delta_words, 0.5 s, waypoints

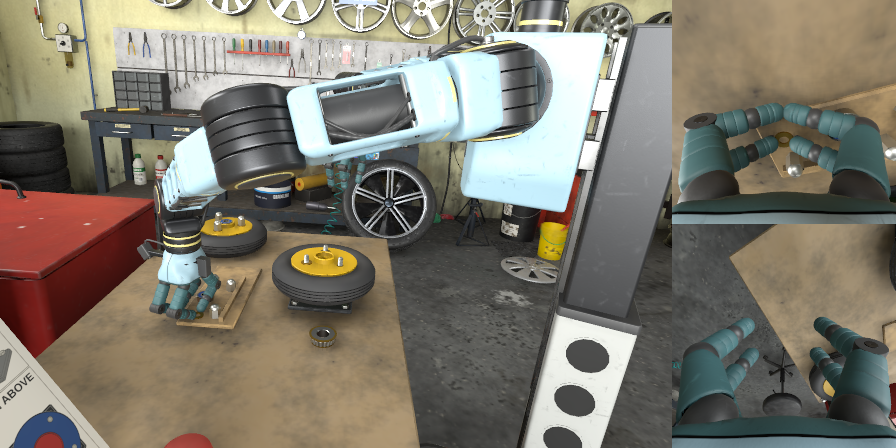R 36 256 1047, 0 100 0, -49 0 -87, 58, tips 18 -37 131, 19 37 131, -19 37 131, -19 -37 131. L -241 425 667, 0 100 0, 34 0 94, 0, tips 19 7 109, 19 -8 109, -19 -13 109, -19 13 109. Base. Camera 426, 2 34 94, 100 -5 0

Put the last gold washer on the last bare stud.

R right 0 tipaway 0 open 1t500499500i500500500m500500500r500499500 L up 11 ccw 2t500500499i500502498m500504498r500496498 B500500500
